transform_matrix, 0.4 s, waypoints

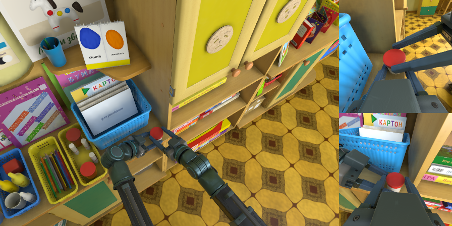R 810 -98 58, 90 11 -41, 13 -99 1, 53. L 817 -88 18, 15 -80 -58, -98 -18 0, 45. Camera 448 128 996, 39 -30 -87, -55 -83 4
right matrix: 0.408 0.128 0.904 0.810 0.060 -0.992 0.113 -0.098 0.911 0.008 -0.413 0.058; gripper: 0.053
left matrix: 0.100 -0.984 0.146 0.817 -0.569 -0.177 -0.803 -0.088 0.816 -0.003 -0.578 0.018; gripper: 0.045

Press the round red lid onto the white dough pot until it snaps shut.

right matrix: 0.404 0.128 0.906 0.810 0.054 -0.992 0.116 -0.097 0.913 0.002 -0.408 0.059; gripper: 0.065
left matrix: 0.102 -0.984 0.145 0.817 -0.570 -0.178 -0.802 -0.088 0.815 -0.001 -0.579 0.018; gripper: 0.041
